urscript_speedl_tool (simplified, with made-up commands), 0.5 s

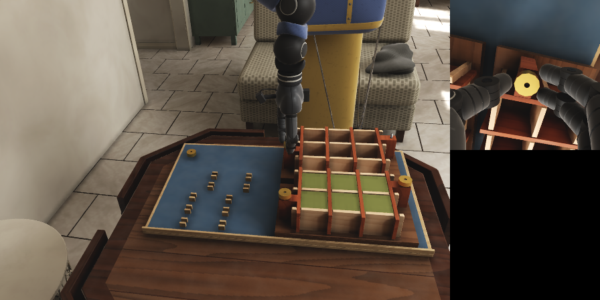R 124 620 922, 0 100 0, 2 0 100, 30, tips 0 -27 176, 15 26 179, -15 26 178. Camera 1493, -5 57 82, 100 8 0

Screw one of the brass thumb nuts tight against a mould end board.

speedl(in_tool([-0.004, 0.002, 0.000, 0.00, 0.00, -1.91]), a=5)
rq_move(204)
set_thumb([0.000, 0.000, 0.000])
set_index([0.000, 0.000, 0.000])
set_middle([0.000, 0.000, 0.000])
